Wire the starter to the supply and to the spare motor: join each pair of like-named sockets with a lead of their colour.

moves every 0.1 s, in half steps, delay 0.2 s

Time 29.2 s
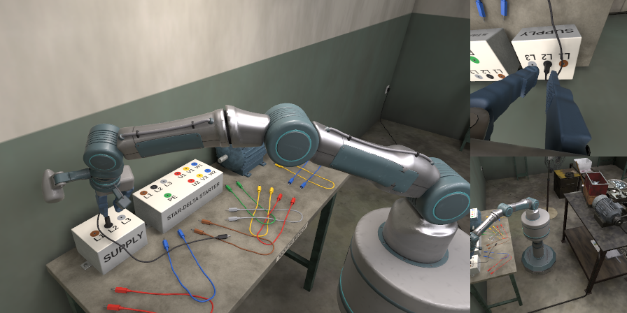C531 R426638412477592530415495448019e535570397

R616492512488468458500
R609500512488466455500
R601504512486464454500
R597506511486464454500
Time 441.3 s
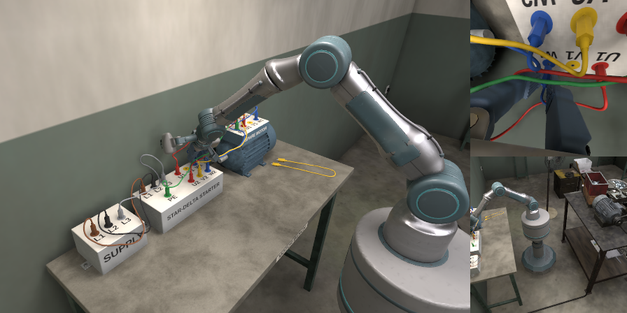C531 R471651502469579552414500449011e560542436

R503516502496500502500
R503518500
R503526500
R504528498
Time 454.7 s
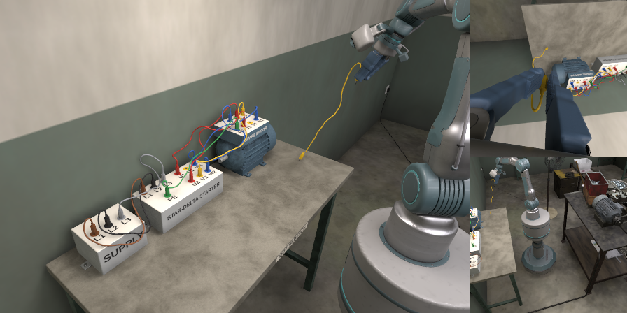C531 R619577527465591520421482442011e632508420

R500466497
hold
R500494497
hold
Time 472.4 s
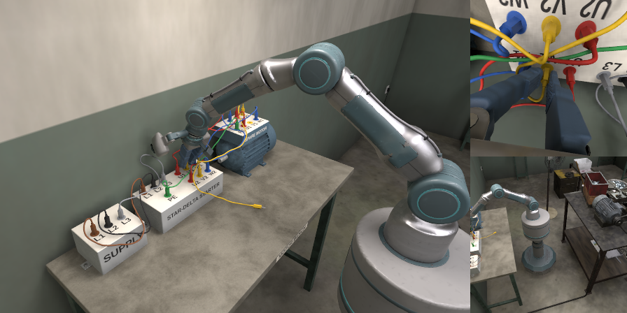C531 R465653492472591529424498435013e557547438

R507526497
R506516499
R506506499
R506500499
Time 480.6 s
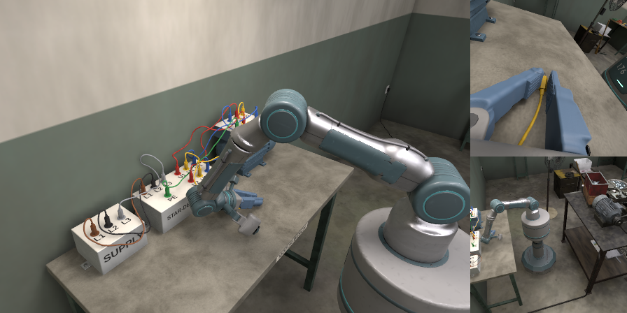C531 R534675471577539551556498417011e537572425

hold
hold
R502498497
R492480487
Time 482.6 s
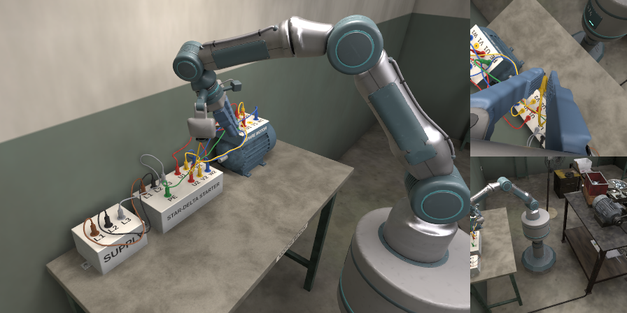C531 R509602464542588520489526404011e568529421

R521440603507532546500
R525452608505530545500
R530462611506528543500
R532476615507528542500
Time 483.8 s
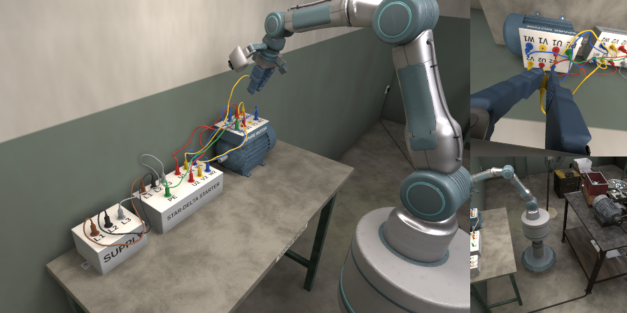C531 R525597529472593525425496434011e600518439

R502582504
R502552497
R502530497
R502510497
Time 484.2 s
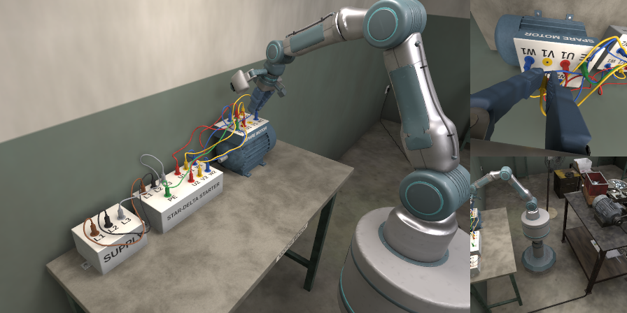C531 R526617533470592526424494435011e598521445

hold
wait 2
R501500498
hold
R501498498
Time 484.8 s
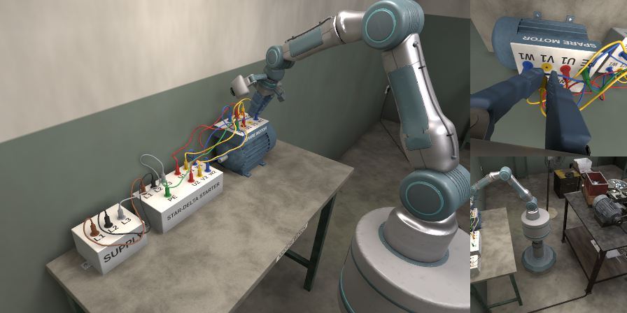C531 R526620533470592526424494435011e597522446

hold
hold
hold
R500498497
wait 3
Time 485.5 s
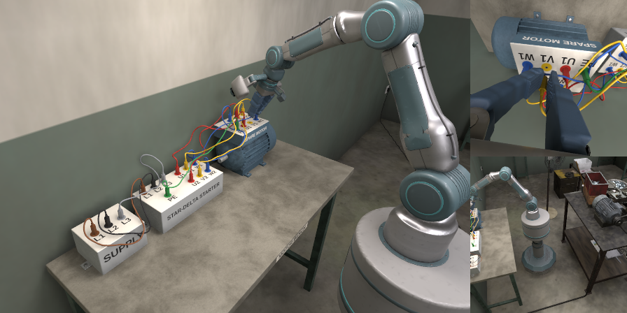C531 R526620533470592526424494435011e597522446

R500506497502500501500
R498514496503500502500
R498516496
R500512497
R501510498
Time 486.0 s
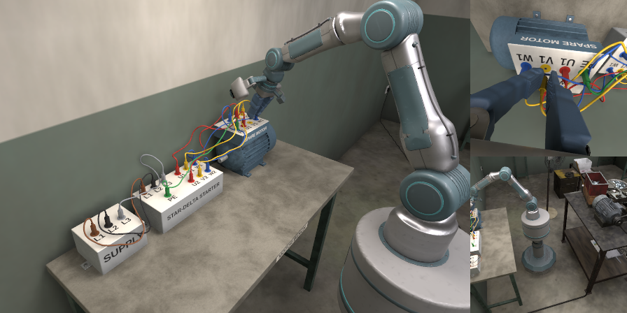C531 R526622533470591527425495435011e597522446

R501510498
R503512500500500500500
R503514500
R501512498
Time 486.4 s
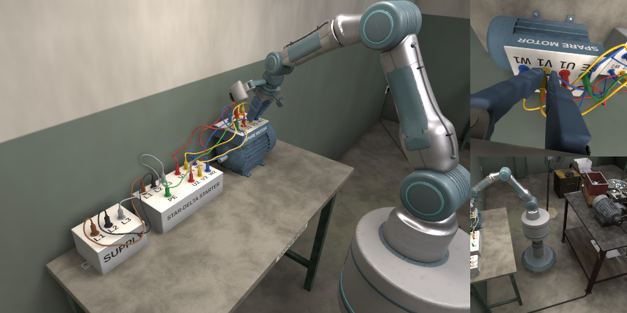C531 R525624532470591528425495435011e596523447

hold
R501504498
hold
hold
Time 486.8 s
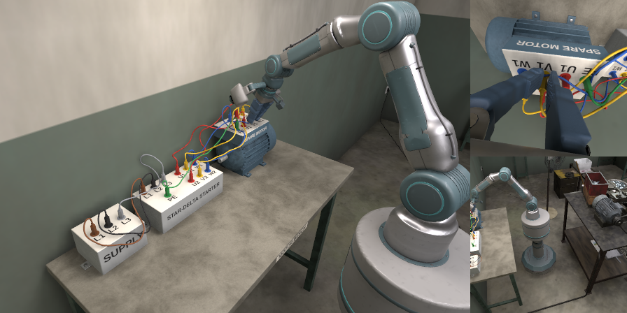C531 R526626532470591528424495435011e596523447

hold
R501500498
R501500498500500500510
R501498498500500500508
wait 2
R500498503
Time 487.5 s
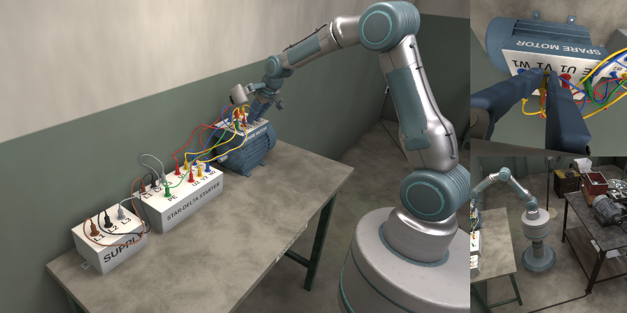C531 R526626532470591528424496435016e596523447

R494494508501500498500
R488488514503500495500
R487488518505500496500
R490494518504500498500
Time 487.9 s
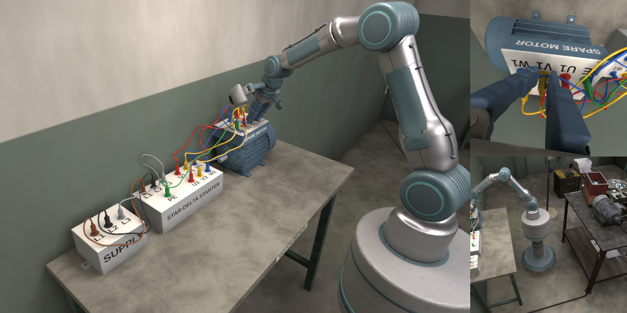C531 R525626533471591529424496435018e595524447

R496496512
R499496509503500500483
hold
hold
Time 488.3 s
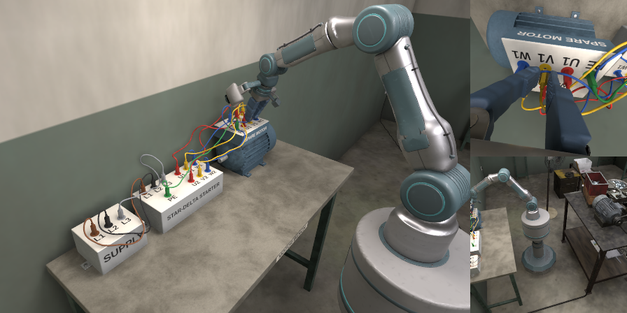C531 R523625535473592530424500435017e593525448

hold
hold
hold
hold
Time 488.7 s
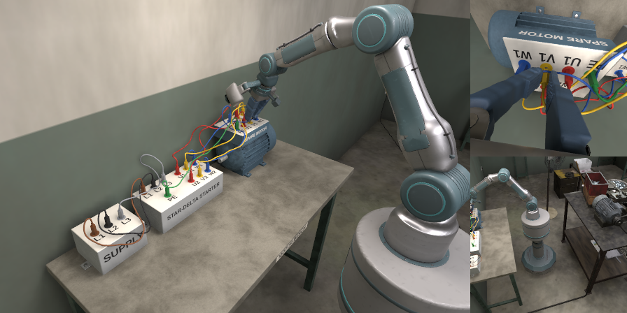C531 R523625535474592531424500435012e593525449

hold
R499504504
R499510504
R499516504
R500524503
R500532503
R502540501
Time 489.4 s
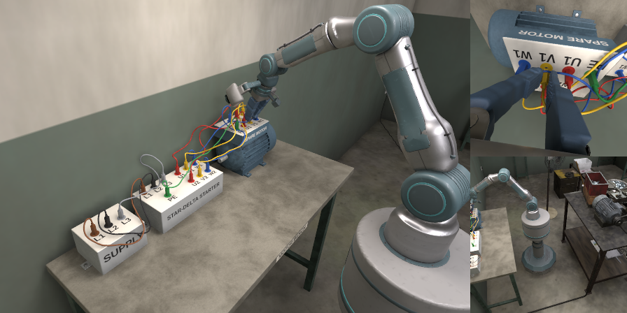C531 R523625535473591532424500435012e593525449

R499534502
R499530502
R496514502
R495502504
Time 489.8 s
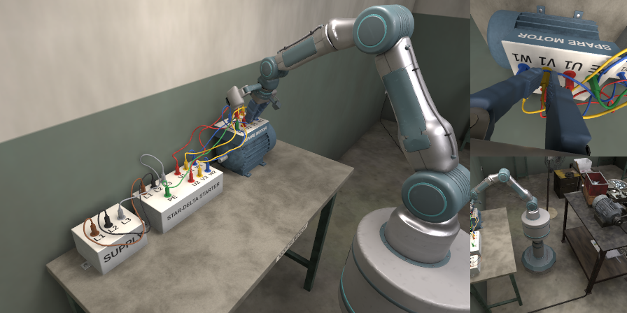C531 R524627535473591532424501435011e593526449

R495498504
R495494504
hold
hold
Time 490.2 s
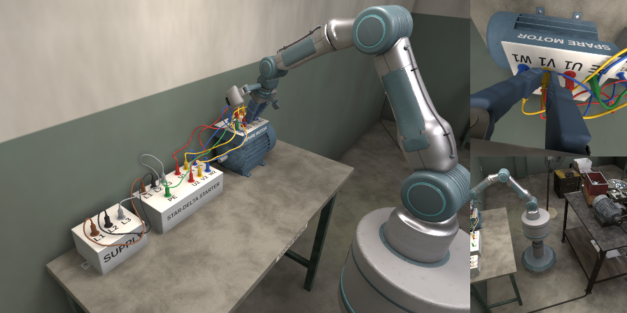C531 R524627535474591531424500435011e593526449

R501496498500500500500
hold
hold
hold
R502496497
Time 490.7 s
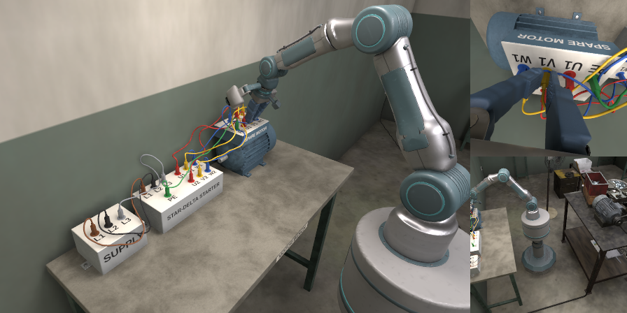C531 R524627535474591531424500435011e593525449

hold
hold
hold
R502496497500500500510
R502496497500500500507
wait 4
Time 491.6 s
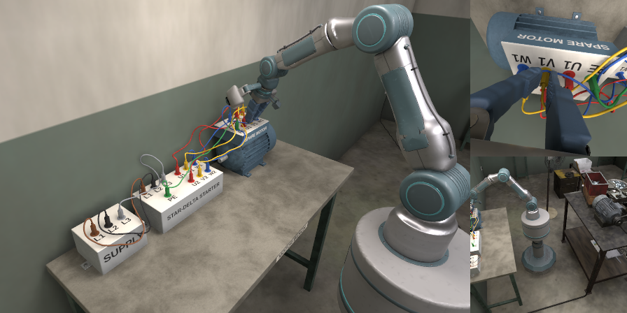C531 R524627535474591531424500435016e593525448

R502498504
R499492504
R498484503
R502470497
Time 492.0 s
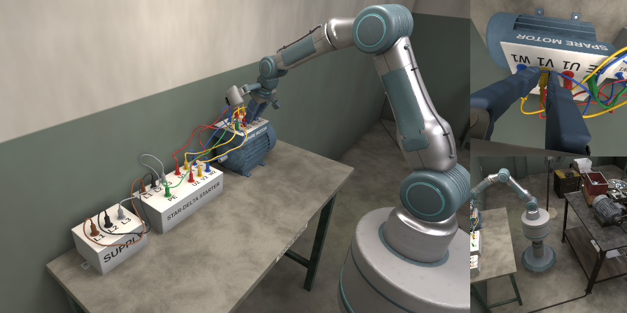C531 R523627535474591531424500435016e593525448

R508456491502498501500
R517440485
R520430482
R514414483
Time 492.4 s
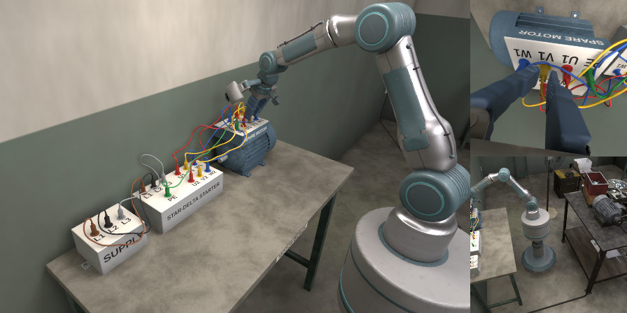C531 R523622534473591531424500435018e595523446

R511406488
R512420489
R520440485
R539454471502500501500
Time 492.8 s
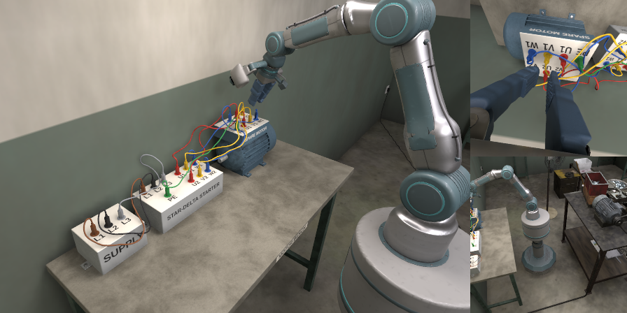C531 R526605531473591531425500434018e600518440

R562462456503500502512
R577476446
R578496447498500499500
R560516459
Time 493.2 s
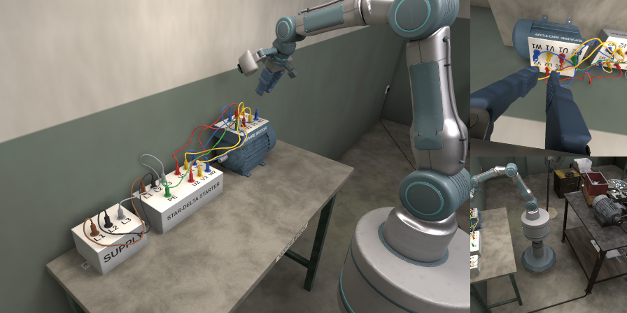C531 R534594525472590532425500434018e608513431

R541526473497500498500
R520524485
R510518492
R505508496498502499500
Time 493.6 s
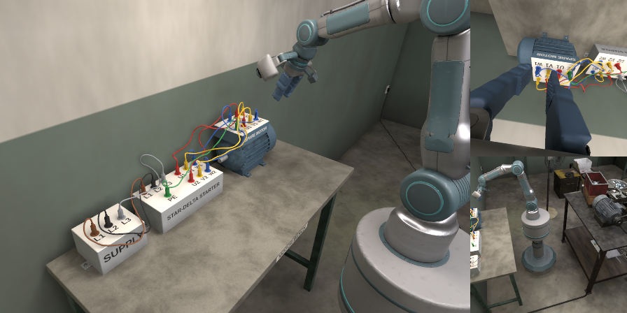C531 R547597516472591532425500434030e616509422

hold
hold
hold
R479486481500498500492
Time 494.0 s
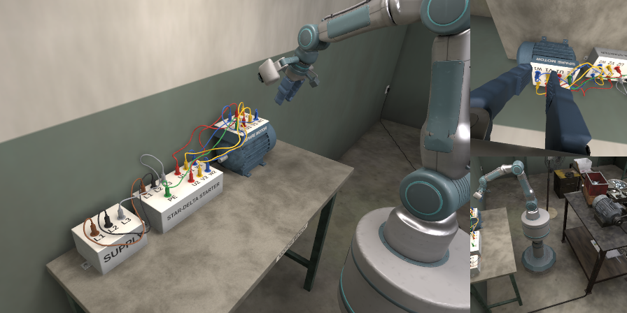C531 R548599516473591531424500435030e616509422

R456476462500496500500
R430476436500490500500
R411486421500486500500
R401494414500484500500
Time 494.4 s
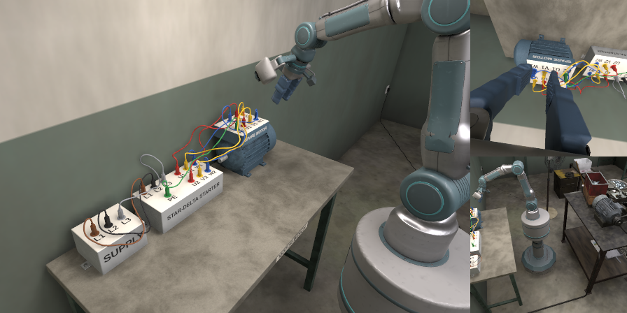C531 R544597512473591530425500434030e616509420

R400500413500484500500
R401502414498486499500
R401504414498490499500
R401506414499490502500
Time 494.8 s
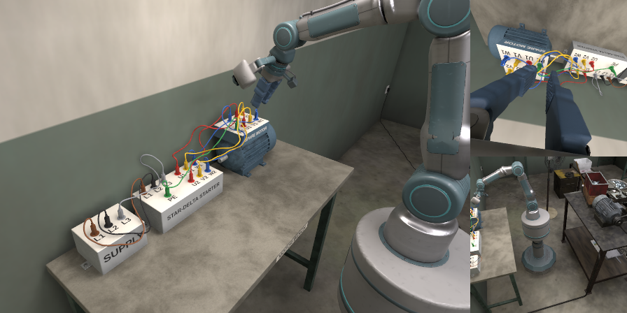C531 R523595495471591528433501426022e611509418

R402508413499490502500
R404510414
R403512415502494501500
R403514415
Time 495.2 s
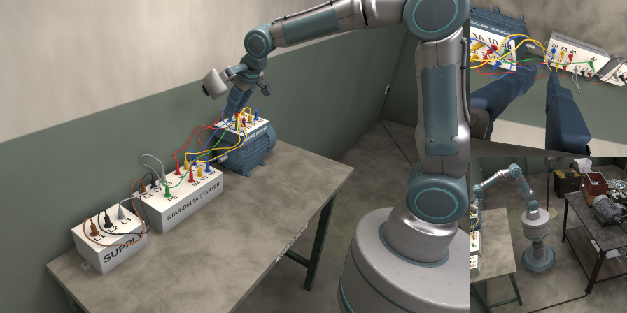C531 R502597477470592526438502422022e601511417

R405514417502498504500
R406518418501498506500
R406520418501498506500
R405524419503500507500
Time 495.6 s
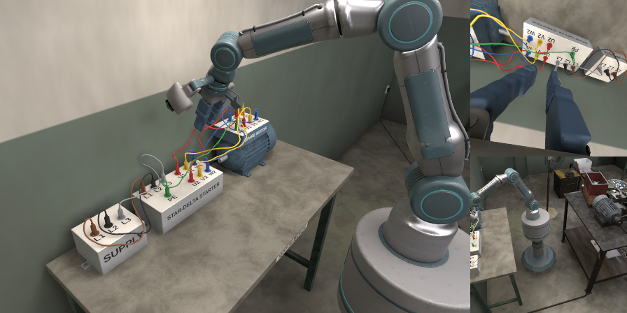C531 R480600460469591527440503420022e587516415

R405528419503500507500
R410532420501500508500
R411536421501502508500
R412544424501502508500
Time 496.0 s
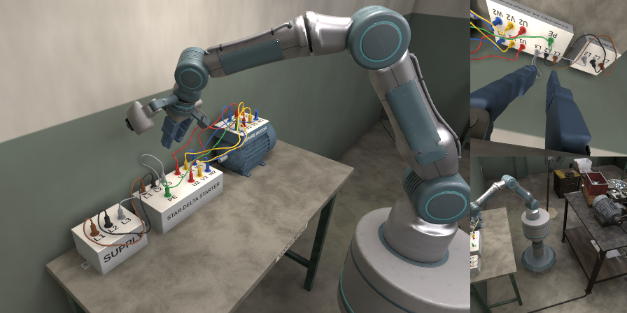C531 R459606443467590529440503420022e572525411

R412552427501502508500
R419564431501502508500
R427576437501502508500
R442594450
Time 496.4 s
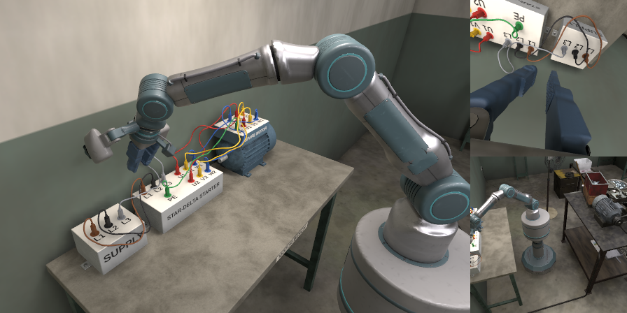C531 R439616426463588531438501422022e556538404

R457604463500500503500
R477596481500500500500
R491578492
R500550497
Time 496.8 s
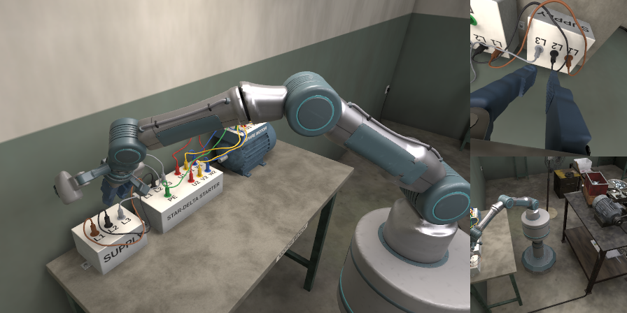C531 R425636415461587532437500423022e542556398

R504528498
R504510501
hold
hold
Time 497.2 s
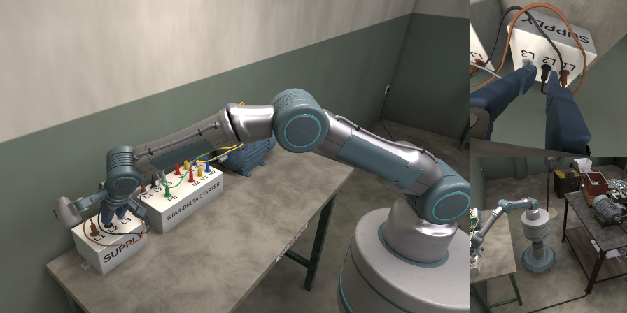C531 R423648414461587532437500423022e539562398

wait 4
R504496501
hold
hold
hold
